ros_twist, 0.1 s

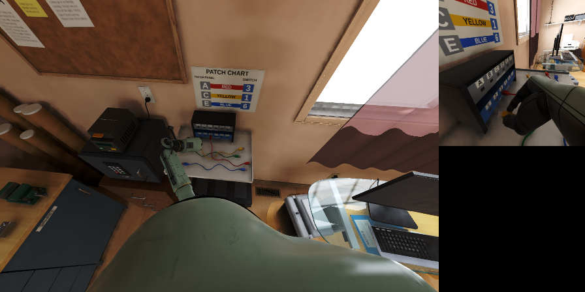R 708 -32 74, 62 -18 -76, -29 -96 -1, 1, tips 22 41 149, 23 69 151, 8 54 76, -13 51 67. Head -15 54. Camera 101 -19 826, 57 -16 -81, -26 -96 0

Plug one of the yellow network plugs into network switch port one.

twist: {linear: {x: 0.047, y: -0.035, z: -0.033}, angular: {x: 0.01, y: -0.01, z: -0.43}}
gripper: {position: 0.000}
thumb: {thumb_x: 0.000, thumb_y: 0.000, thumb_z: 0.000}
index: {index_x: 0.000, index_y: 0.000, index_z: 0.000}
middle: {middle_x: 0.000, middle_y: 0.000, middle_z: 0.000}
ring: {ring_x: 0.000, ring_y: 0.000, ring_z: 0.000}
head: {pan: 0.00, tilt: 0.00}
